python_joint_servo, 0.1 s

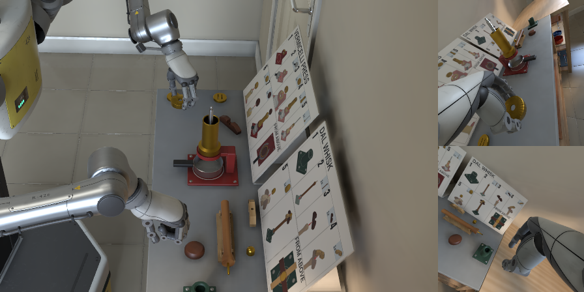R joints 54 92 -41 97 -90 62 -167, 603 -418 271, 0 0 -100, 99 16 0, 17, tips 15 28 134, 17 74 135, 6 47 80, -11 43 71. L joints 60 90 -89 140 39 -33 49, 485 268 81, 0 0 -100, -77 64 0, 49, tips 13 -16 134, 26 -81 135, 7 -81 135, -11 -46 60. Torso joints 678. Camera 816 -1324 1397, -9 73 -68, 98 17 5
right.servo_j([0.937, 1.598, -0.716, 1.694, -1.563, 1.089, -2.910])
right.gripper.move(0.017)
right.move_thumb(0.015, 0.028, 0.134)
right.move_index(0.017, 0.074, 0.135)
right.move_middle(0.006, 0.047, 0.080)
right.move_ring(-0.011, 0.043, 0.071)
left.servo_j([1.051, 1.575, -1.554, 2.443, 0.678, -0.583, 0.853])
left.gripper.move(0.049)
left.move_thumb(0.013, -0.016, 0.134)
left.move_index(0.026, -0.081, 0.135)
left.move_middle(0.007, -0.081, 0.135)
left.move_ring(-0.011, -0.046, 0.060)
torso.move(0.678)

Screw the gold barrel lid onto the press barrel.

right.servo_j([0.936, 1.598, -0.716, 1.695, -1.562, 1.088, -2.911])
right.gripper.move(0.016)
right.move_index(0.016, 0.073, 0.135)
left.servo_j([1.197, 1.555, -1.521, 2.478, 0.862, -0.675, 0.825])
left.gripper.move(0.034)
left.move_thumb(0.015, -0.039, 0.130)
left.move_index(0.025, -0.070, 0.133)
left.move_middle(0.007, -0.069, 0.132)
